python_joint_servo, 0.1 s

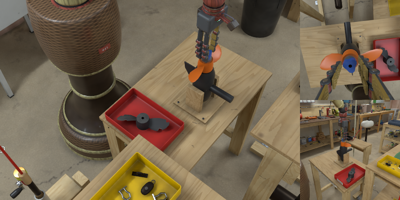R joints -14 24 19 87 0 50 -170, 636 149 297, 0 0 -100, 5 -100 0, 43. Torso joints 281. Camera 1144 -529 1162, -46 37 -81, 67 74 -4
arm.servo_j([-0.238, 0.419, 0.329, 1.521, 0.004, 0.865, -2.961])
arm.gripper.move(0.043)
torso.move(0.281)

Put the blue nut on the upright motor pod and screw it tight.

arm.servo_j([-0.238, 0.418, 0.329, 1.523, 0.003, 0.865, -2.960])
arm.gripper.move(0.003)
